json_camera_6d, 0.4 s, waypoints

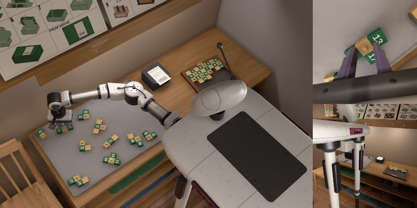R -467 114 1803, -2 58 82, -100 0 -3, 31. Base. Camera 1593, 3 -57 -82
{"arm": {"position": [-0.467, 0.114, 1.803], "rotation": [0.023, 0.818, -0.575, -0.999, 0.005, -0.032], "gripper": 0.031}, "base": [0.000, 0.000, 0.000]}

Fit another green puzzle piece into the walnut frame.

{"arm": {"position": [-0.467, 0.115, 1.805], "rotation": [0.031, 0.818, -0.575, -0.999, 0.012, -0.038], "gripper": 0.000}, "base": [0.000, 0.000, 0.000]}
